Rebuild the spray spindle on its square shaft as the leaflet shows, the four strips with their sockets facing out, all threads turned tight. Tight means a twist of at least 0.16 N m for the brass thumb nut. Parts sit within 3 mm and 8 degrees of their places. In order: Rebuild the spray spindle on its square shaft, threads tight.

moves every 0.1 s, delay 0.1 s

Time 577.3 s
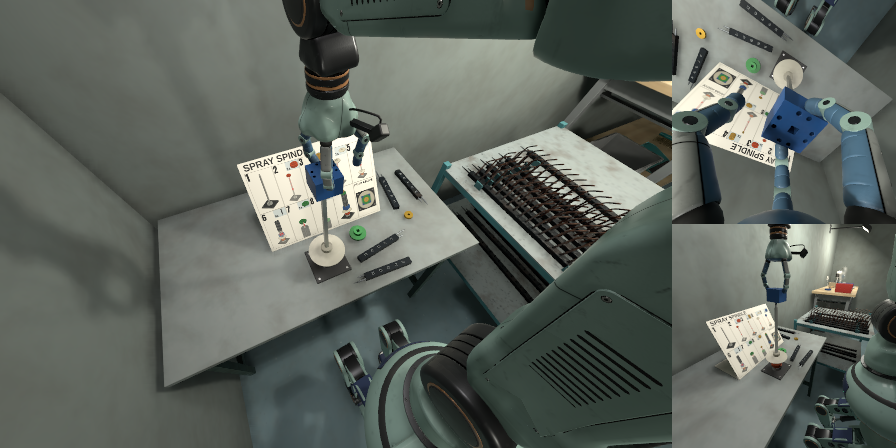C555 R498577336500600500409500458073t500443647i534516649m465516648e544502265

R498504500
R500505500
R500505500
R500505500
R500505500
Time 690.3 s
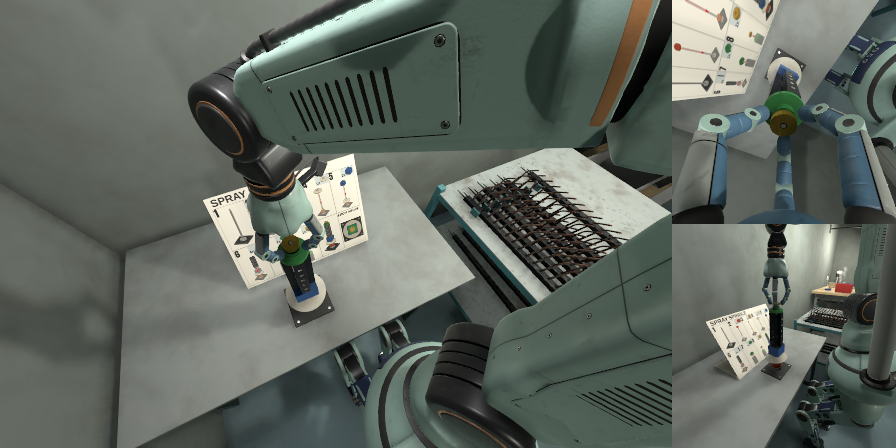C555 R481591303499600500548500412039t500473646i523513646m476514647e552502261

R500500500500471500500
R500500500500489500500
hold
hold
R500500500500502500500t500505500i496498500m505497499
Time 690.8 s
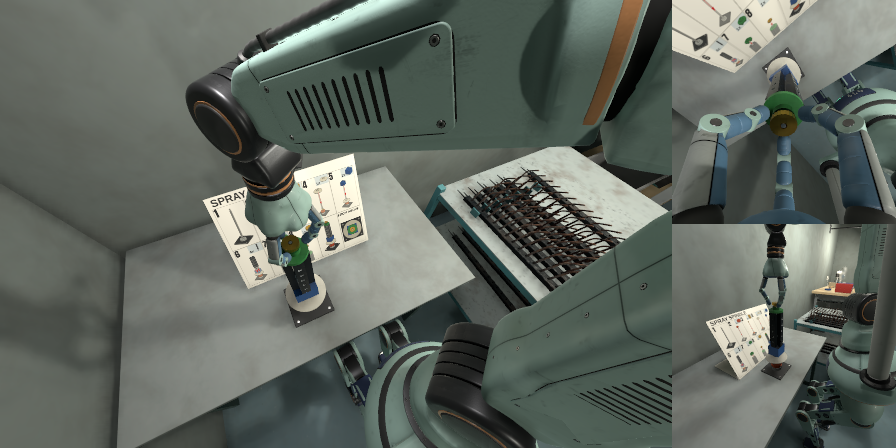C555 R481591303500600500576500435039t500473646i523513646m476514647e552502262

R500500500500505500500
R500500500500512500500t500505500m505497500
R500500500500520501500t500505500i496498500m504498500
R500500500500534501500t500499500i496498500m499500500
R501500500500547500500t500502499i498499499m503498498
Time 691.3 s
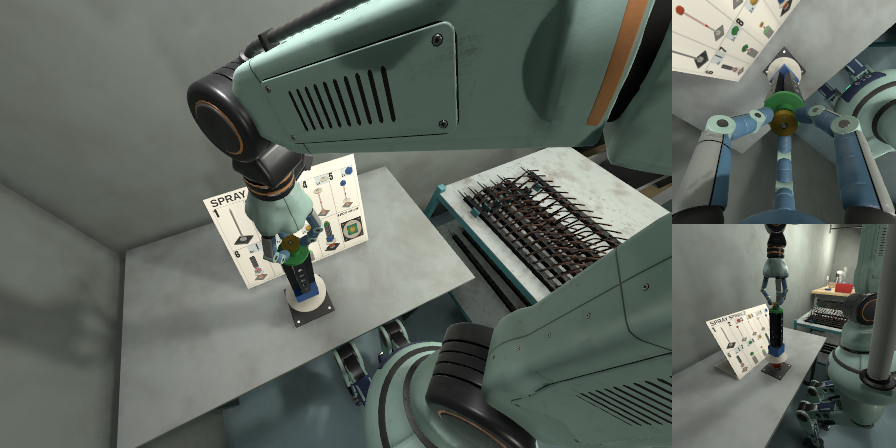C555 R480590303499600500557501418029t500478647i520511647m480512647e552502261

R500501500500552500500t500505498i495497498m507495497
R500501500500553500500t500509497i492496496m511493495
R500500500500553500500t500509496i490495495m511492495
R500500500500554500500m510491495
R500500500500553501500
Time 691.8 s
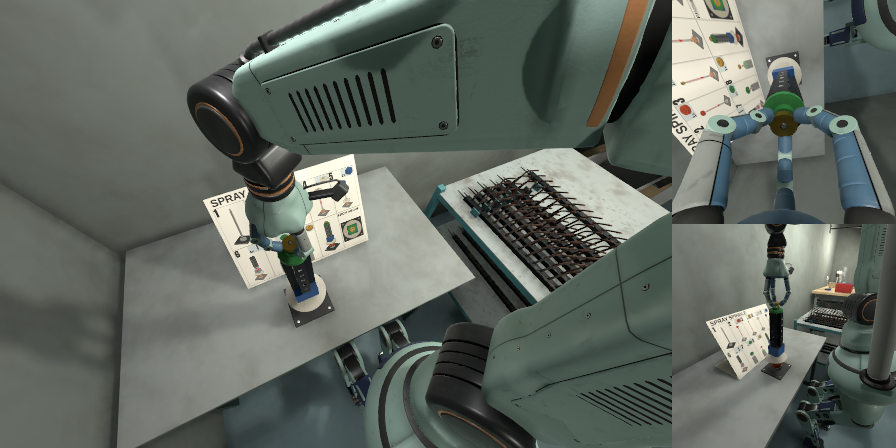C555 R481591303500600500462500407027t500479646i518510646m482512646e552502261

R500500500500553501500t500508497
R500500500499554500500i491496496
R500500500499554500500
R500500501500553500500
R500500501500553500500
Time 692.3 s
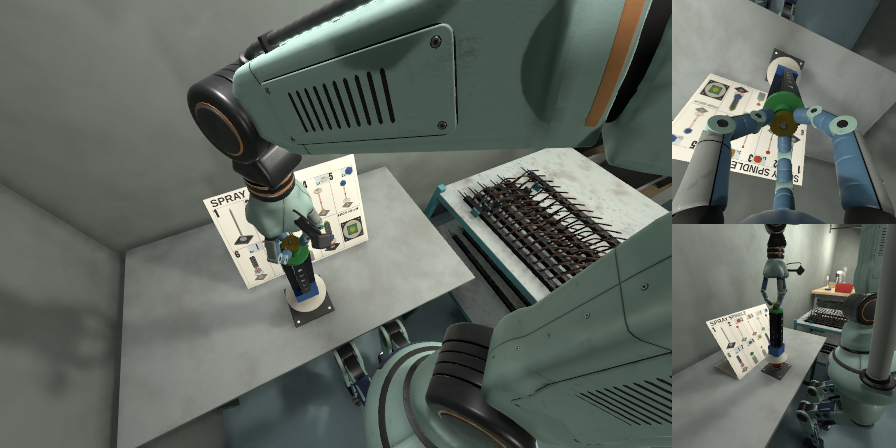C555 R481591303500600500401500483027t500479646i518510646m482512646e552502262

R500500500500554501500
R501500500500554501500
R501500500500554500500
R500500500500554500500
R500500500500554500500i489496495m509491495
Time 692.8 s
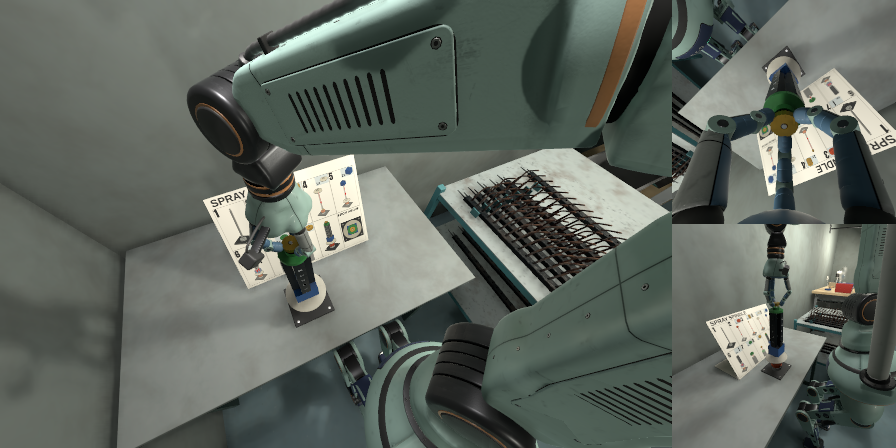C555 R481591303500600500434500575027t500479646i519510646m482512646e552501262

R501500500500553501500
R501500500500554501500
R501500500500554500500
R501500500500554500500
R501500500500553501500
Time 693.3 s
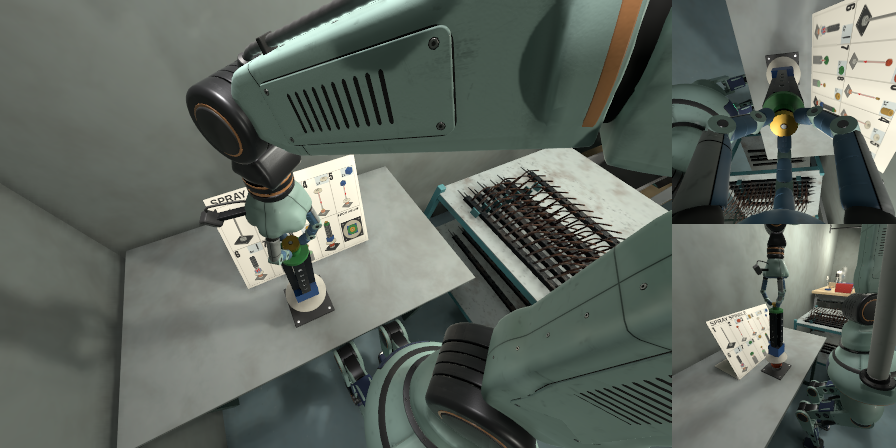C555 R480591303500600500530500595027t500479646i518511646m482511646e552502262

R501500500500553501500
R501500500500554500500
R501500500500554500500
R501500500500553500500
R501500499500554501500
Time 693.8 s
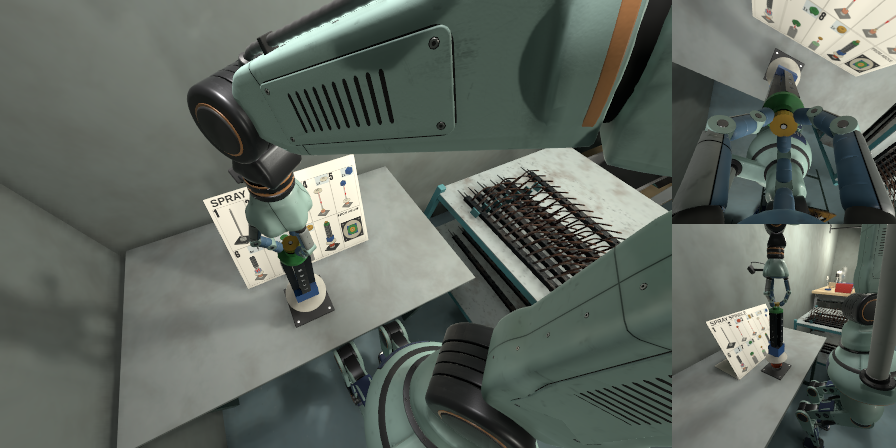C555 R481591303500600500597500525027t500478646i518511646m481511646e552502262

R500500499500550500500i491496496
R500500500500531500500
R500500500500511500500
hold
hold
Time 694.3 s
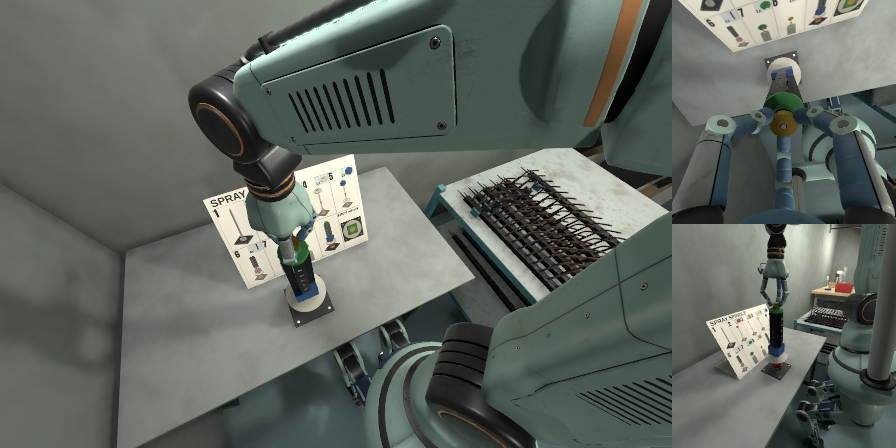C555 R481591303499600500594501467027t500478646i518511646m481511646e552502262

R500500500500478500500t500506497i493497497m507494496
R500500500500456500500t500502499i498499499m503498499
R500500499500449500500t500499500i502500500m500502500
R500500499500448499500t500497500i504501500m498503500
R500500500501448499500t500496500i504501500m497503500
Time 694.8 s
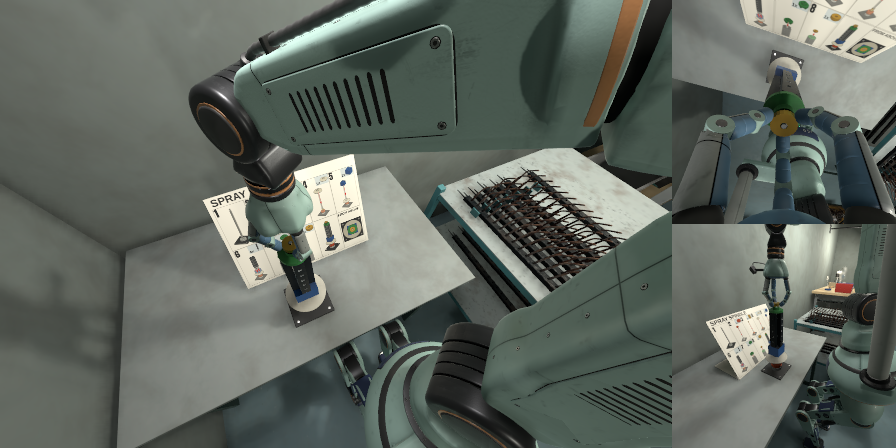C555 R481591303499600500596501528029t500477646i519512646m480510646e552502262

R500500501500449500500
R500500500500448500500t500498500
R500500500500449500500m498501500
R500500500500449500500t500499500i501500500
R500500500500448500500
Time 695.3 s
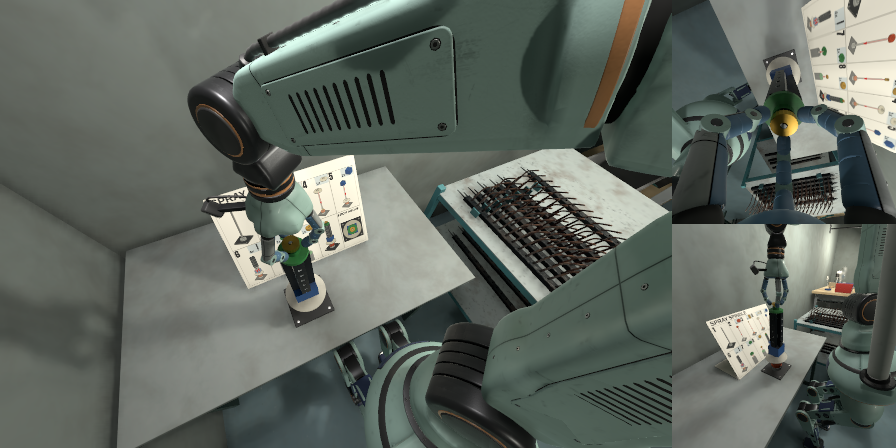C555 R481591303499600500530500595037t500473646i522513646m477513646e552502262

R500500500500448499500
R500500500500448499500i501501500
R500500500500449500500
R500500500500449500500
R500500500500448499500
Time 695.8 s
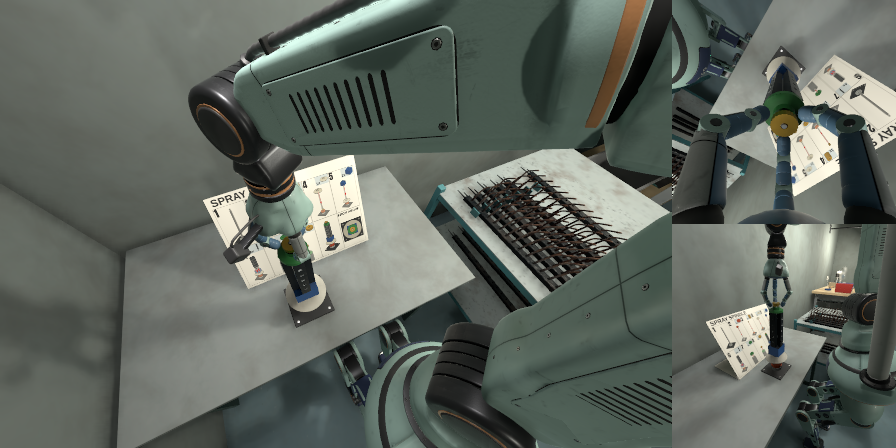C555 R481591303499600500437499578038t500473646i523514646m476513646e552502261

R500500500500448499500
R500500500500449500500
R500500500500448500500
R500500500500449500500
R500500500500448499500
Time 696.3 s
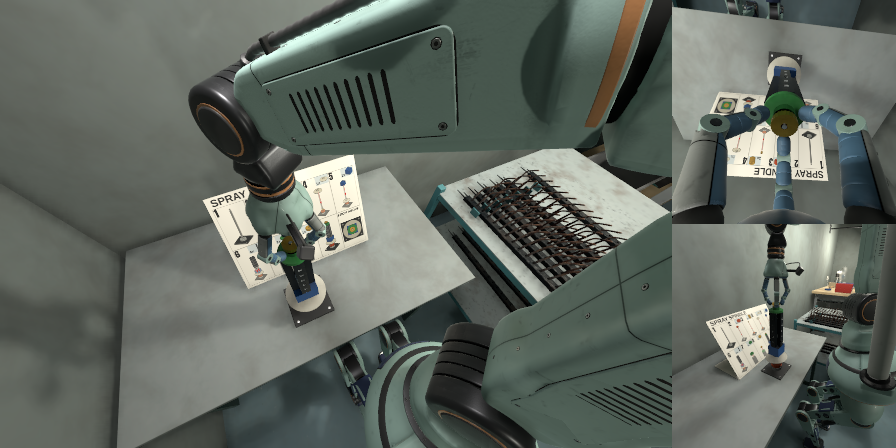C555 R481591303499600500401499490039t500473646i524514646m476513646e552502262

R500500500500449499500
R500500500500449500500
R500500500500448500500
R500500500500449500500
R500500500500448500500
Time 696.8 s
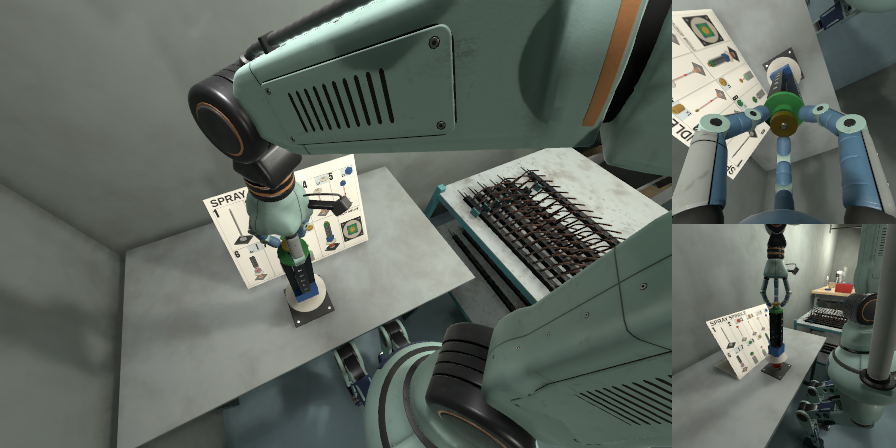C555 R481591303500600500453500412039t500473646i524514646m476513646e551502262

R500500500501448500500
R500500500501448500500
R500500500500449500500
R500500500500449500500
R500500500500452500500
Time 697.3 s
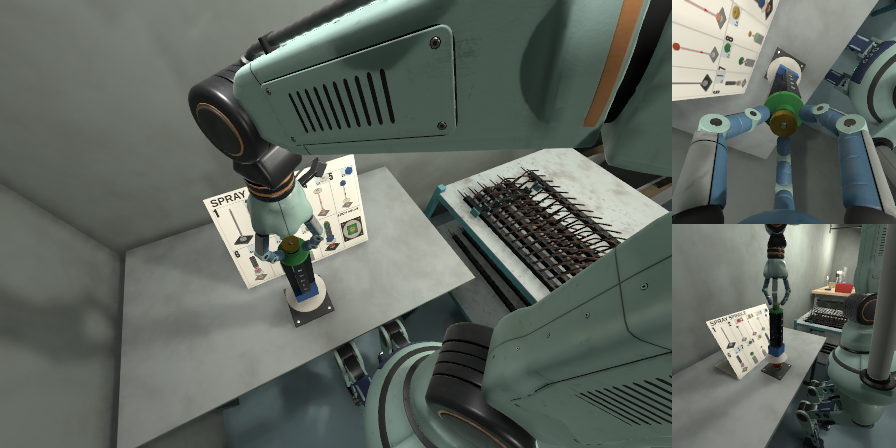C555 R480591303499600500548500412039t500473646i524514646m476513646e552502262

R500500500500470500500
hold
hold
hold
R500500500500502500500t500504500i497498500m504498500
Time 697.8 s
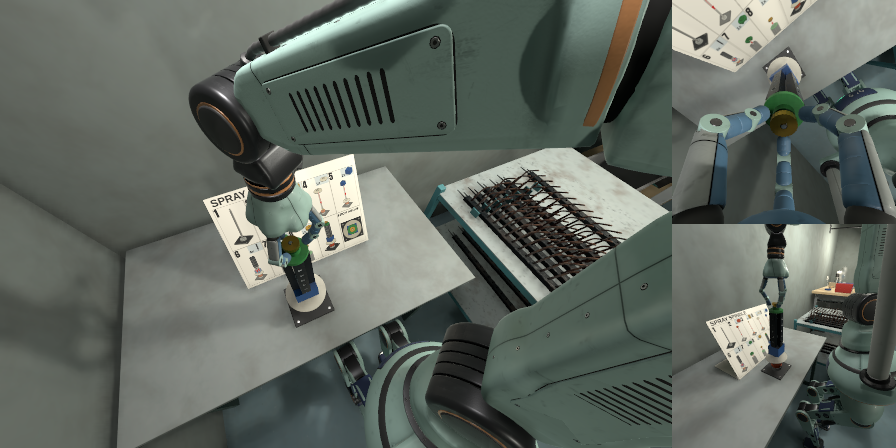C555 R480591303499600500576500435039t500473646i524514646m476513646e552502262

R500500500500505500500
R500500500500511500500t500504500
R500500500500519500500t500504500i497498500m504498500
R500500500500533500500t500504500m504498500
R500500500500544500500t500499500i497498501
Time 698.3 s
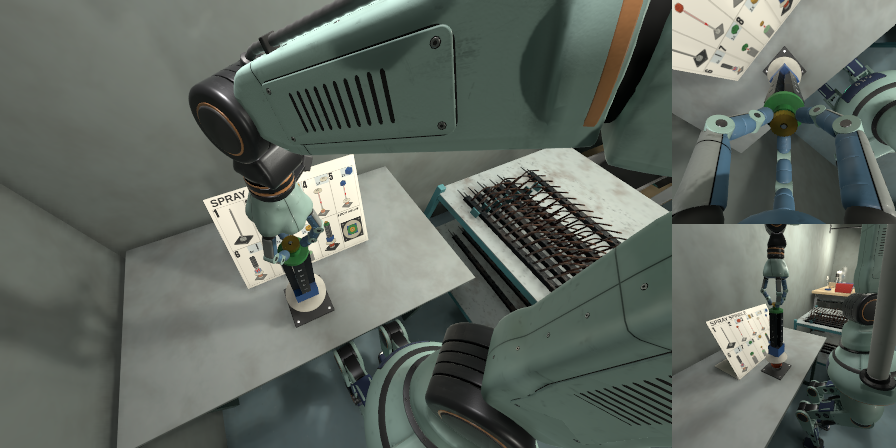C555 R480591303499600500558500419029t500478647i520512646m481511647e552502262

R501500500500549500500t500501499i500500501m501499499
R501500500500550500500t500506498i495497498m505496497
R500500500500549500500t500511496i490495495m510492495
R500500500500550500500t500512495i487493493m514489493
R500500500500550500500i488494494
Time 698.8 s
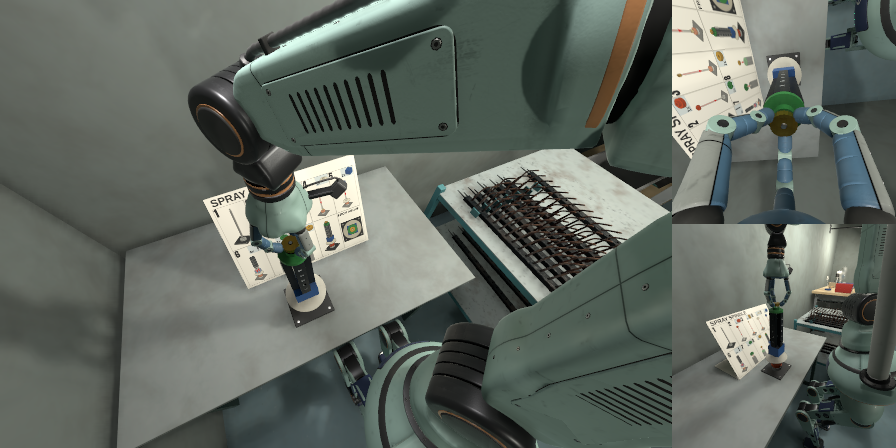C555 R481591303499600500470500405026t500479646i518510646m482512646e552502261

R500500500500550500500t500510496
R500500500500550501500
R500500500500549501500m512490493
R501500500499549500500
R500500500499550500500
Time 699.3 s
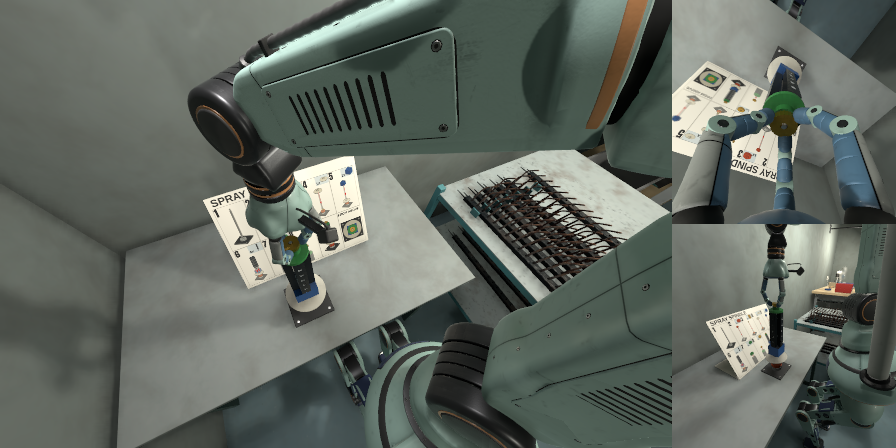C555 R480591303499600501405500469026t500479646i518510646m482512646e552502262

R500500500500550500500
R501500500500549501500
R501500500500542501500
R501500500500536500500
R500500500500534500500
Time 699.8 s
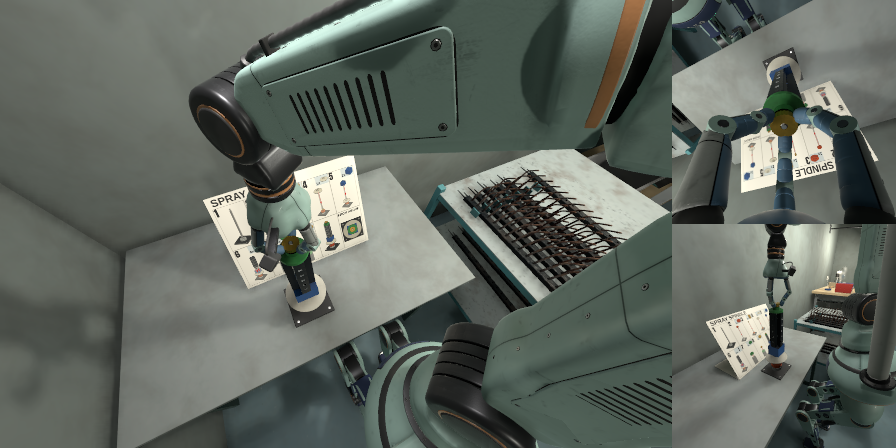C555 R481591303499600500415499553026t500479646i518510646m483512646e552502261

R500500500500534500500
R501500500500533500500t500508497i490496496m509490495
R501500500500533501500t500507497i492497497m507491496
R500500500500534501500i491497496
R500500500500533500500t500509497i490496496m509490495
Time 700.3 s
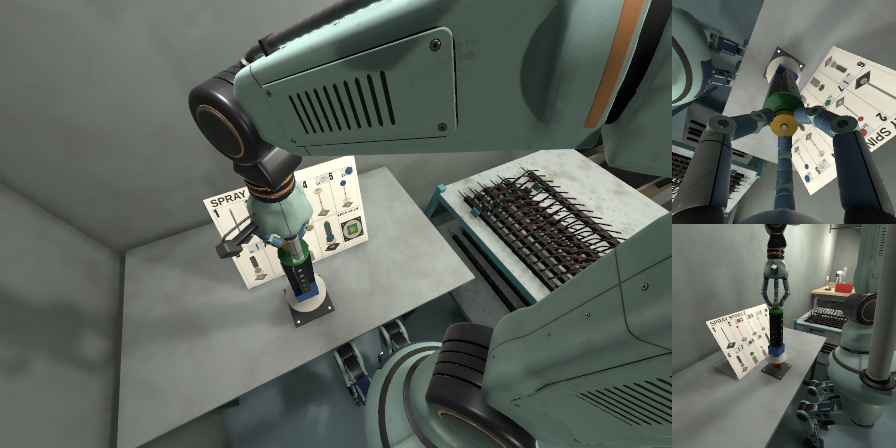C555 R481591303499600500464499593026t500479646i519510646m482511646e552502262

R500500500500533500500t500508497i491496496m508491495
R501500500500533500500t500507497i492497497m507491496
R501500500500533500500
R500500500500534500500t500508497m508491496
R501500500500534501500t500509496i490496495m510491494
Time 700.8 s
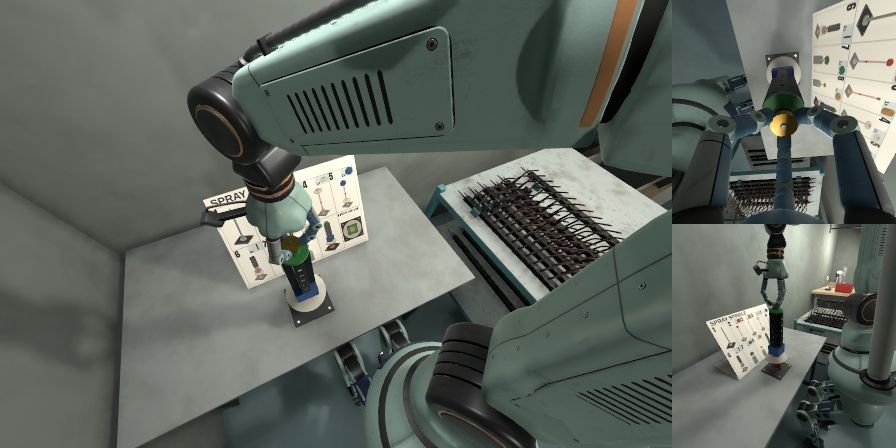C555 R481591303500600500526500596026t500479646i519511646m482511646e551502262

R501500500500533501500t500508497i491496496m509492495
R500500500500533500500i492497497m508492496
R500500500500533500500i491496496m509492495
R500500500500533500500i492497497m507492496
R500500500500533500500
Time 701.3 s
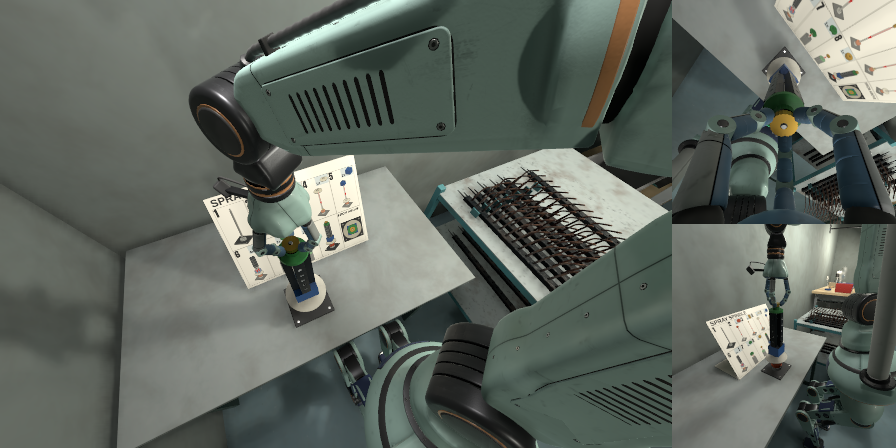C555 R480591303499600500579501562026t500479646i519509646m483512646e551502262

R500500500500534500500t500509496i489498496m508490495
R500500500500533500500t500510496i486498495m510488494
R500500501500524500500t500511495i485499494
R501499500500516500500i484501494m509485493
R501499499500512500500i485503495m509483493
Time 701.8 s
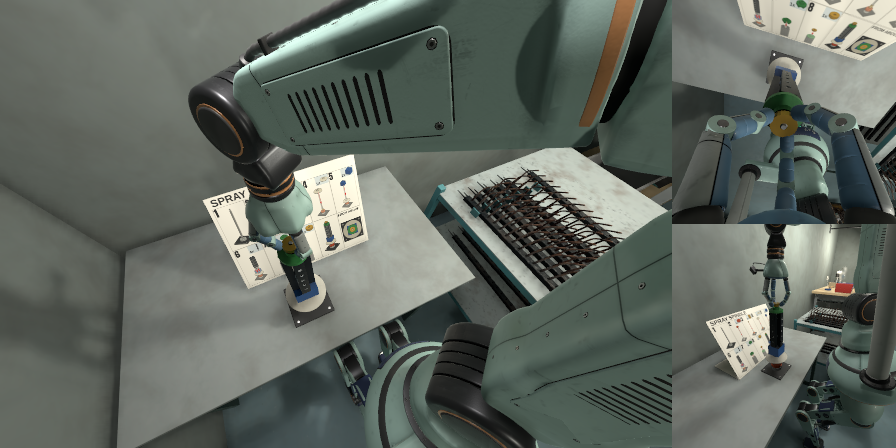C555 R480591303499600500599501513026t500479646i520506645m484514646e551502262

R500500500500498500500
hold
Ri488497495m511489494
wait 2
R500500500500502500500
R500500500500504500500t500512495i488495495m513490493
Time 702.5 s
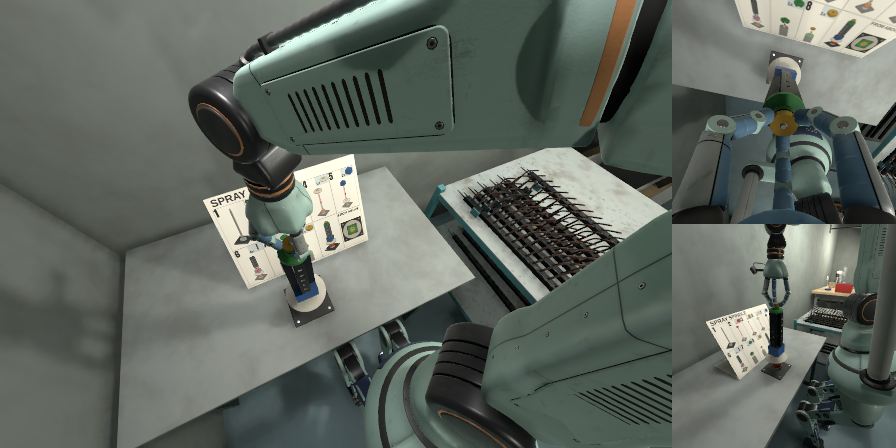C555 R480591303500600500599500513026t500479646i517511646m481509646e551502262

R500500500500505500500i488494494
R500500500500504500500m514490492
hold
hold
R500500501500502500500
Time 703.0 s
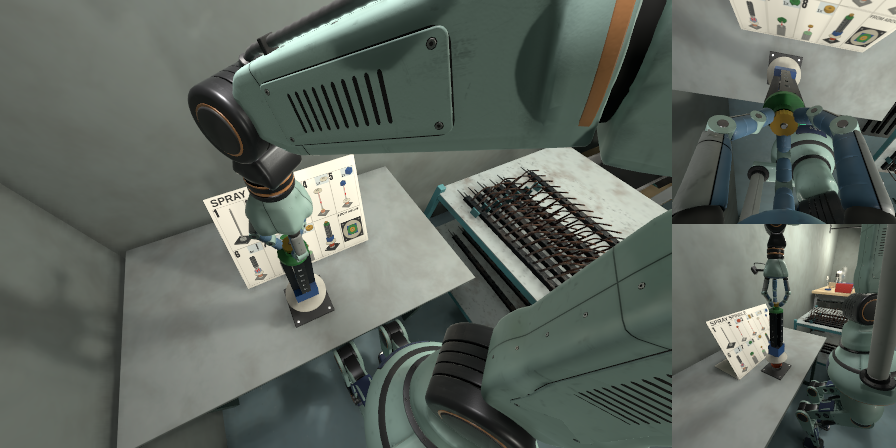C555 R480591303500600500600500507026t500479646i518510646m482510646e551502262

R500500501500504500500t500513494i485495493m514489492
R500500500500505500500
R500500500500504500500
hold
hold
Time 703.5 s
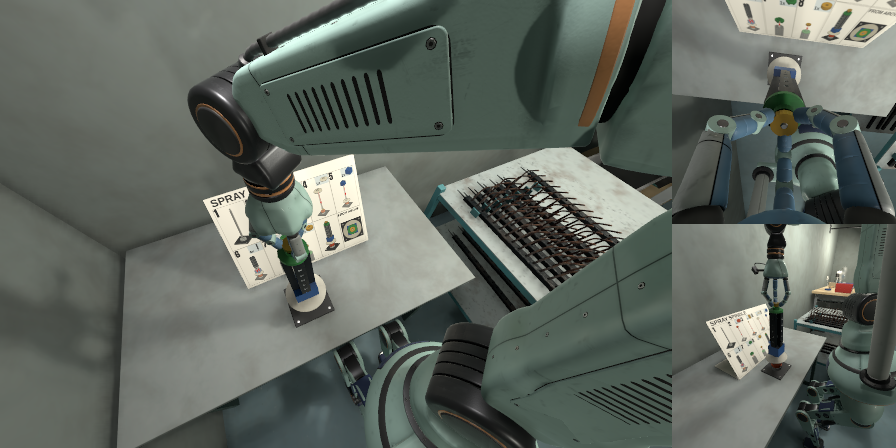C555 R480591303500600500600500501025t500479646i519510646m483511646e551502262

R500500501500503500500
R500500501500504500500t501514494i484495493m514487491
R500500501500504500500
R500500501500505500500
Rm514486491
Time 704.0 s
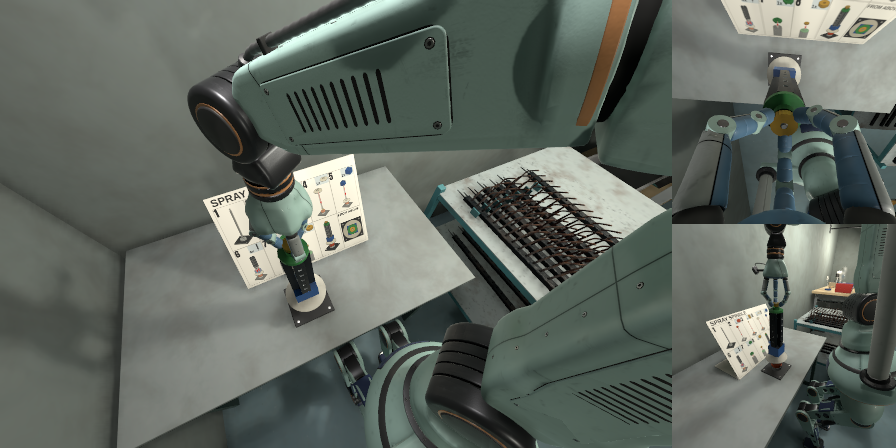C555 R480591303500600500600500497025t500479646i519509646m483511646e551502262

Ri483496493
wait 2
Rt500507497i491498497m507492496
Rt500499500i500499500m501500500
Rt500498500i502501500m498501500
Rt500496500i503503500m496502500
R500500500t500490500i509507500m490504500
Rt500482500i514510501m482508500
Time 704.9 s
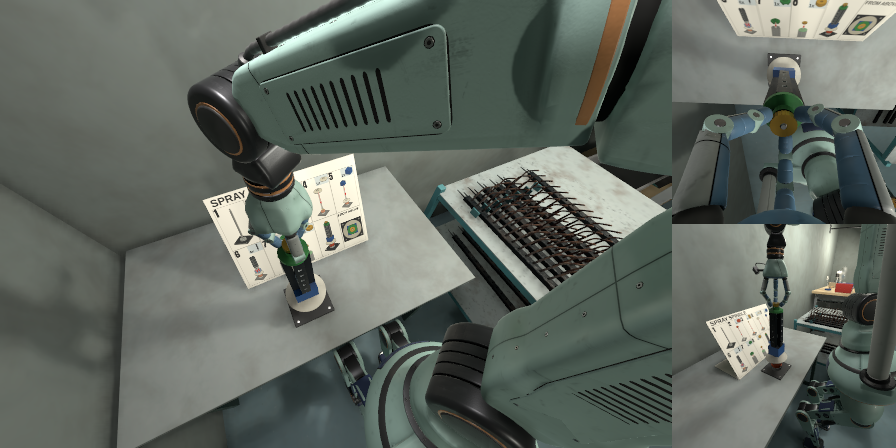C555 R480591303500600500600500494032t500476646i521511646m480514646e551502262

Rt500486500m486506500
Rm492504500
Rm498501500
hold
R500498500
R500494500
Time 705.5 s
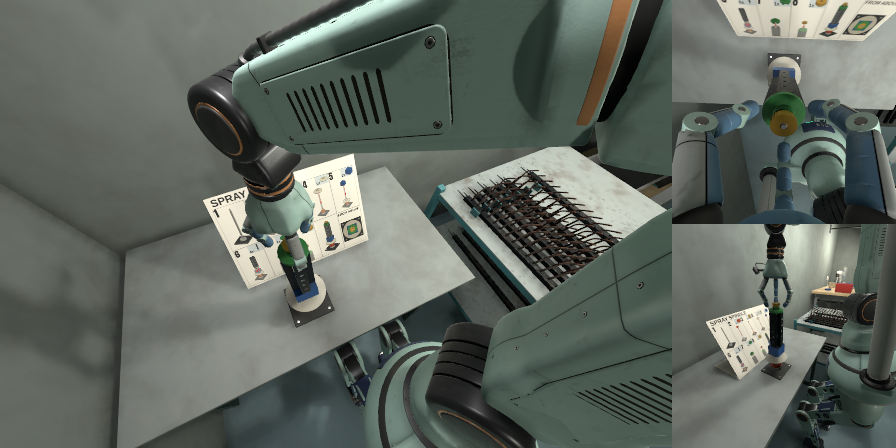C555 R480591303500600500600500494064t500460646i534520647m465520646e551502262

R501487501
R504478504
R509476511
R517480520
R523486528
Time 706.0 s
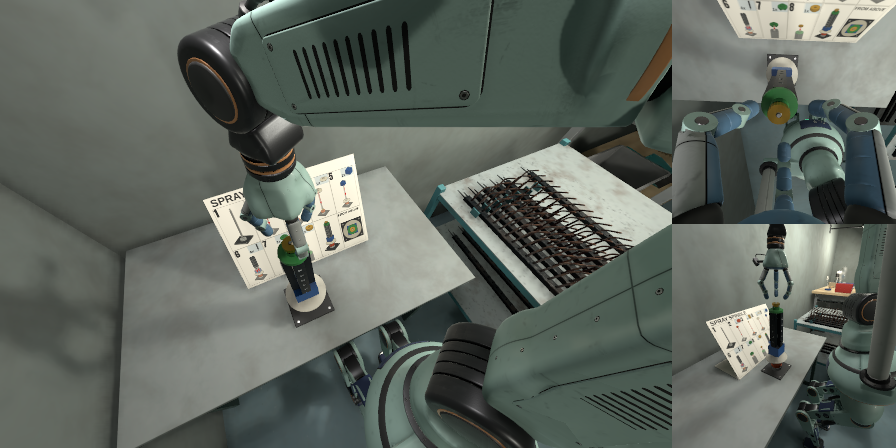C555 R482583306500600500600500494064t500460646i535520647m465520646e553501260

R526490532
R525492531
R522494527
R517496520
R510498511
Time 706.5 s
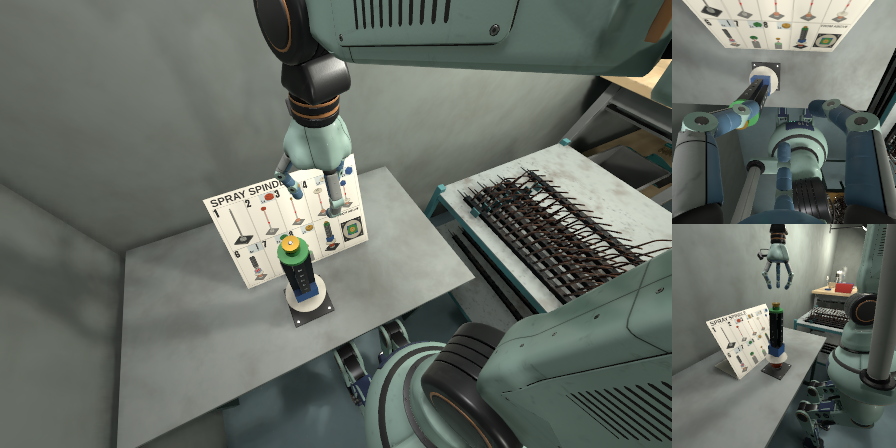C555 R495577321499600499600501494064t500460646i535520647m465520646e551501257

R505499505
hold
hold
hold
hold
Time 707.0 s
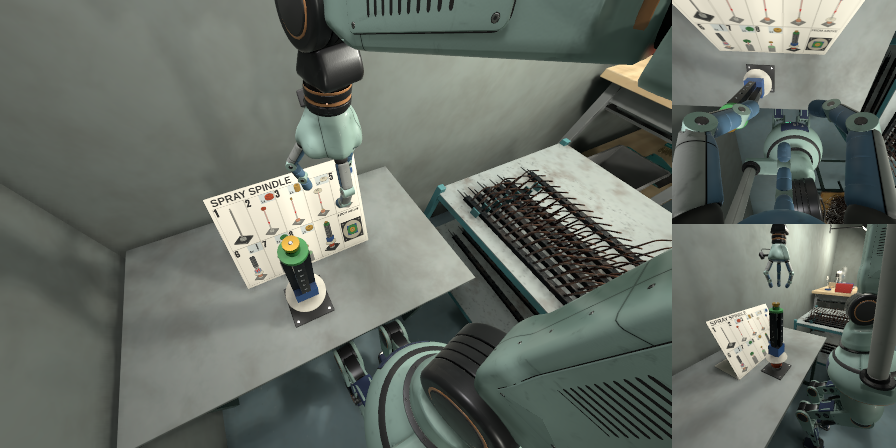C555 R498576325499600500600500494064t500460646i535520647m465520646e551501257

hold
hold
hold
hold
hold
